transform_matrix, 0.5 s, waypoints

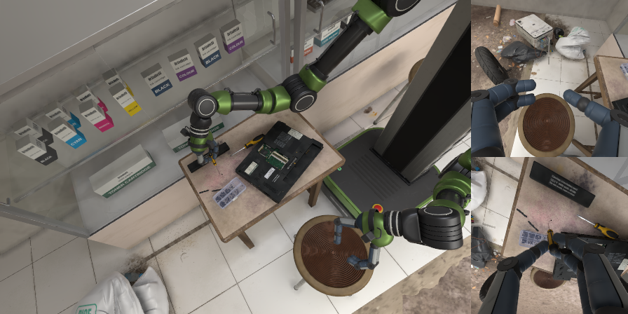R 716 -290 811, 0 0 -100, -87 -50 0, 1, tips 0 -8 145, 12 13 146, -12 6 146. L 557 201 828, 76 0 -64, 1 -100 0, 38, tips 0 28 129, 12 -27 130, -12 -27 130. Camera 734 207 1608, -10 -48 -87, -84 51 -18
right matrix: 0.497 -0.868 -0.002 0.716 -0.868 -0.497 0.001 -0.290 -0.002 0.001 -1.000 0.811; gripper: 0.001; thumb: 0.000 -0.008 0.145; index: 0.012 0.013 0.146; middle: -0.012 0.006 0.146
left matrix: 0.645 0.006 0.765 0.557 0.008 -1.000 0.001 0.201 0.765 0.005 -0.645 0.828; gripper: 0.038; thumb: 0.000 0.028 0.129; index: 0.012 -0.027 0.130; middle: -0.012 -0.027 0.130

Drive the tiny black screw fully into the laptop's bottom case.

right matrix: 0.497 -0.868 -0.002 0.708 -0.868 -0.497 0.001 -0.298 -0.002 0.001 -1.000 0.789; gripper: 0.000; thumb: 0.000 0.000 0.141; index: 0.012 0.004 0.142; middle: -0.012 0.000 0.144
left matrix: 0.645 0.006 0.764 0.557 0.008 -1.000 0.001 0.201 0.764 0.005 -0.645 0.828; gripper: 0.037; thumb: 0.000 0.028 0.130
